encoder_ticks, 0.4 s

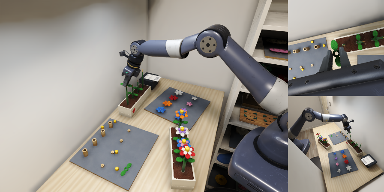R joints -11 65 35 7 58 -17, 770 156 235, 34 16 -92, 43 -91 0, 20. Torso joints 580. Base. Camera 86 654 733, 60 -56 -57, -68 -73 -1
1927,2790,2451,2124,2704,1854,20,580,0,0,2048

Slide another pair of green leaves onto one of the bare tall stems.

1952,2842,2346,2109,2756,1877,10,580,0,0,2048
